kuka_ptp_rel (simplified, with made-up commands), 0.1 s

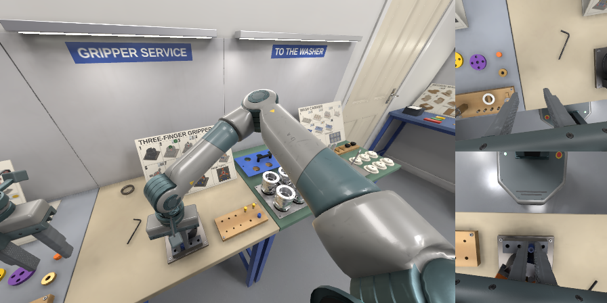R joints 102 13 -111 125 -91 68 118, 413 2 48, 0 0 -100, 12 99 0, 13. L joints 104 60 -95 129 -81 91 -111, 460 296 161, 0 0 -100, 0 -100 0, 54. Torso joints 663. Base. Camera 136 -34 586, 75 -34 -57, -41 -91 0

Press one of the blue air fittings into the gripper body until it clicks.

R: GRIP(0.2)
